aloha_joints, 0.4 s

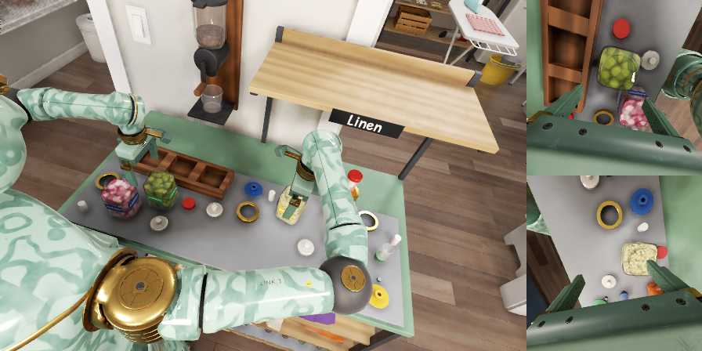R joints 100 73 -80 96 137 -116 -25, 482 -417 176, 1 14 -99, 100 -3 0, 110. L joints 97 17 -81 102 129 -121 37, 452 22 151, 0 0 -100, -100 -1 0, 104. Torso joints 259. Base. Camera -9 -401 802, 65 10 -75, 27 -96 11
[1.694, 0.292, -1.421, 1.773, 2.260, -2.113, 0.638, 0.95, 1.742, 1.276, -1.404, 1.681, 2.385, -2.030, -0.443, 1.00, 0.259, 0.000, 0.000, 0.000]

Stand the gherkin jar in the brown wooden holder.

[1.696, 0.292, -1.422, 1.773, 2.261, -2.112, 0.642, 0.95, 1.736, 1.314, -1.422, 1.736, 2.256, -1.851, 0.070, 1.00, 0.259, 0.000, 0.000, 0.000]
